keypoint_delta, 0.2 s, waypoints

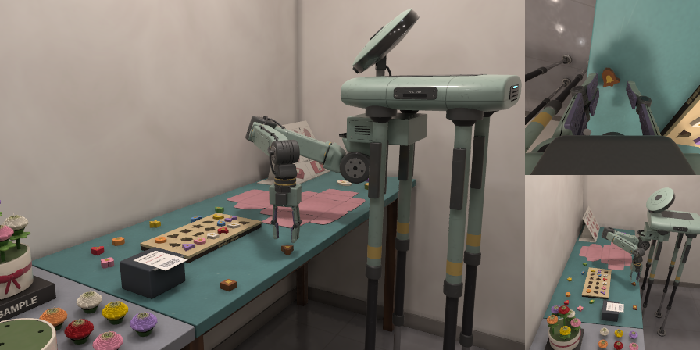R 59 472 1331, 0 100 1, -94 -1 34, 46. Base. Camera 1331, 0 22 98, 100 2 0

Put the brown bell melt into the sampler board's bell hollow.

R500508500502500498502501498 B500500500
